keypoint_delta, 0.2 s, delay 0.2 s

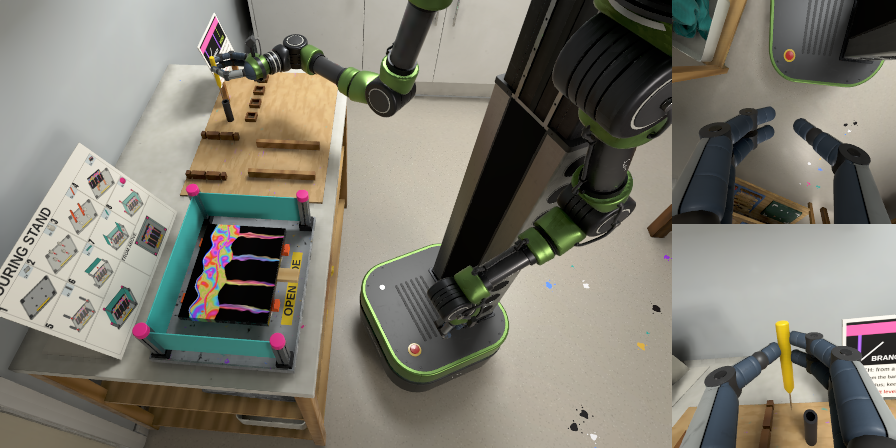R -361 718 1067, -100 2 5, 5 2 100, 7, tips 0 -11 144, 12 13 146, -12 13 146. L 284 1075 416, -4 100 -2, 93 5 37, 20, tips 0 19 145, 12 -18 146, -12 -18 146. Base. Camera 1748, -2 82 58, 100 2 0

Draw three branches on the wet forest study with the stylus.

R519470405504512477498513464t500528483i500474486m500474487 L500500499505501503496500499t500500501i500500501m500500501 B500500500
